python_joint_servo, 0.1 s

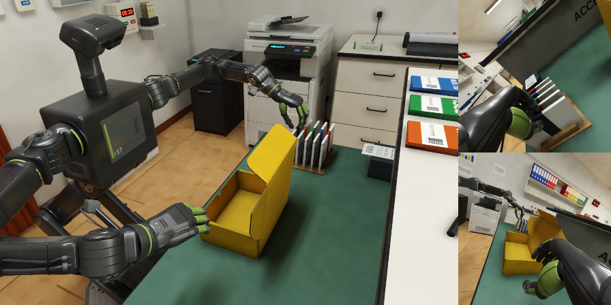R joints 88 70 -82 91 147 -63 -49, 461 -234 957, -11 51 -85, 44 79 42, 47, tips 15 16 124, 21 78 126, 4 78 125, -13 78 122, -27 81 109. L joints 108 83 -102 108 69 -45 31, 525 398 929, 29 -2 -96, -96 7 -29, 18, tips 15 -30 125, 21 -63 125, 4 -63 125, -12 -63 122, -27 -66 109. Torso joints 291. Base. Camera 798 -637 1460, -40 75 -52, 89 44 -5
right.servo_j([1.535, 1.213, -1.439, 1.589, 2.574, -1.106, -0.853])
right.gripper.move(0.047)
right.move_thumb(0.015, 0.016, 0.124)
right.move_index(0.021, 0.078, 0.126)
right.move_middle(0.004, 0.078, 0.125)
right.move_ring(-0.013, 0.078, 0.122)
right.move_little(-0.027, 0.081, 0.109)
left.servo_j([1.880, 1.444, -1.782, 1.891, 1.211, -0.794, 0.538])
left.gripper.move(0.018)
left.move_thumb(0.015, -0.030, 0.125)
left.move_index(0.021, -0.063, 0.125)
left.move_middle(0.004, -0.063, 0.125)
left.move_ring(-0.012, -0.063, 0.122)
left.move_little(-0.027, -0.066, 0.109)
torso.move(0.291)
base.move(0.000, 0.000, 0.000)

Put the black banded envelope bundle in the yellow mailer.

right.servo_j([1.534, 1.214, -1.439, 1.589, 2.575, -1.105, -0.854])
right.gripper.move(0.048)
right.move_ring(-0.013, 0.079, 0.122)
left.servo_j([1.842, 1.451, -1.795, 1.888, 1.204, -0.737, 0.524])
left.gripper.move(0.014)
left.move_thumb(0.015, -0.033, 0.124)
left.move_index(0.021, -0.060, 0.125)
left.move_middle(0.004, -0.061, 0.125)
left.move_ring(-0.012, -0.061, 0.122)
left.move_little(-0.027, -0.063, 0.109)
